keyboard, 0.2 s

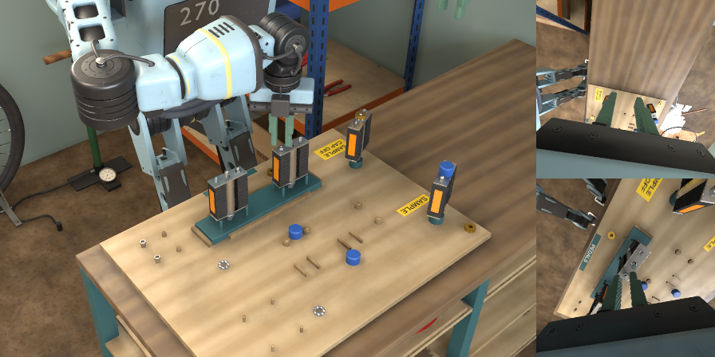R 23 762 1042, 0 100 0, 100 0 -9, 15. L 347 586 1220, 0 100 0, 62 0 -78, 32. Base. Camera 1762, 0 64 77, 100 0 0

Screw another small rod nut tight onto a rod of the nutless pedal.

R> f1 q24
